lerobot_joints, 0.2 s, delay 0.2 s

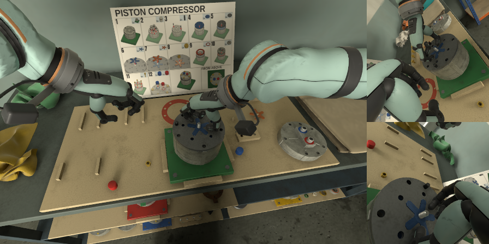R joints 102 65 -76 124 99 -60 42, 460 -46 131, 0 0 -100, 50 87 0, 20, tips 14 17 91, 14 61 92, 5 37 60. L joints 83 74 -42 128 121 -81 35, 430 115 197, 0 0 -100, -44 90 0, 10, tips 15 -23 91, 14 -55 92, 5 -36 62. Torso joints 155. Base. Head -1 37. Camera 206 -1 460, 63 -1 -78, -2 -100 0
{"right_j1.pos": 101.6, "right_j2.pos": 65.0, "right_j3.pos": -75.6, "right_j4.pos": 123.6, "right_j5.pos": 99.2, "right_j6.pos": -59.5, "right_j7.pos": 42.3, "right_grip.pos": 25, "right_thumb_x.pos": 13.7, "right_thumb_y.pos": 16.5, "right_thumb_z.pos": 90.6, "right_index_x.pos": 13.7, "right_index_y.pos": 60.9, "right_index_z.pos": 91.6, "right_middle_x.pos": 5.4, "right_middle_y.pos": 37.1, "right_middle_z.pos": 60.1, "left_j1.pos": 83.1, "left_j2.pos": 74.0, "left_j3.pos": -41.9, "left_j4.pos": 128.1, "left_j5.pos": 121.1, "left_j6.pos": -81.0, "left_j7.pos": 35.4, "left_grip.pos": 13, "left_thumb_x.pos": 14.5, "left_thumb_y.pos": -22.8, "left_thumb_z.pos": 90.7, "left_index_x.pos": 14.4, "left_index_y.pos": -55.4, "left_index_z.pos": 91.7, "left_middle_x.pos": 5.3, "left_middle_y.pos": -36.3, "left_middle_z.pos": 62.2, "t1.pos": 154.9, "forward.pos": 0.0, "left.pos": 0.0, "turn_left.pos": 0.0, "pan.pos": -1.0, "tilt.pos": 37.0}

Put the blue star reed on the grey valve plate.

{"right_j1.pos": 102.4, "right_j2.pos": 66.1, "right_j3.pos": -75.0, "right_j4.pos": 123.0, "right_j5.pos": 101.9, "right_j6.pos": -60.1, "right_j7.pos": 40.5, "right_grip.pos": 27, "right_thumb_x.pos": 13.7, "right_thumb_y.pos": 16.4, "right_thumb_z.pos": 90.9, "right_index_x.pos": 13.7, "right_index_y.pos": 64.6, "right_index_z.pos": 91.5, "right_middle_x.pos": 5.4, "right_middle_y.pos": 37.2, "right_middle_z.pos": 61.6, "left_j1.pos": 83.1, "left_j2.pos": 74.0, "left_j3.pos": -41.9, "left_j4.pos": 128.1, "left_j5.pos": 121.1, "left_j6.pos": -81.0, "left_j7.pos": 35.4, "left_grip.pos": 12, "left_thumb_x.pos": 14.4, "left_thumb_y.pos": -22.6, "left_thumb_z.pos": 90.8, "left_index_x.pos": 14.0, "left_index_y.pos": -55.8, "left_index_z.pos": 92.1, "left_middle_x.pos": 5.2, "left_middle_y.pos": -36.5, "left_middle_z.pos": 62.4, "t1.pos": 154.9, "forward.pos": 0.0, "left.pos": -0.1, "turn_left.pos": 0.0, "pan.pos": -1.0, "tilt.pos": 37.0}
